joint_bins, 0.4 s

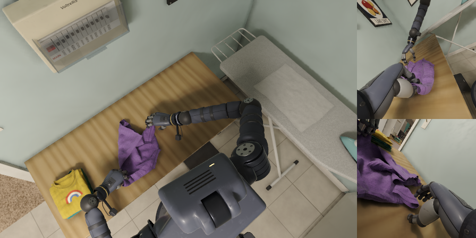R joints 43 47 -82 94 18 -9 40, 524 -113 27, 25 27 -93, 65 66 37, 50, tips 16 14 124, 21 79 125, 4 80 125, -13 80 121, -28 81 109. L joints -8 29 -4 109 79 -71 -64, 381 158 67, 5 -34 -94, -30 89 -34, 0, tips 13 -42 125, 22 -49 125, 6 -52 126, -13 -47 122, -27 -49 109. Torso joints 801. Base. Camera 81 70 1266, 30 -24 -92, -62 -78 0

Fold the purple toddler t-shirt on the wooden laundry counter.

129 125 127 124 128 129 128 105 128 132 128 128 124 128 128 124 128 128 124 127 128 125 127 128 128 128 128 128 128 128 0 128 128 128 128 128 128 128 128 128 128 128 128 128 128 128 128 128 128 128
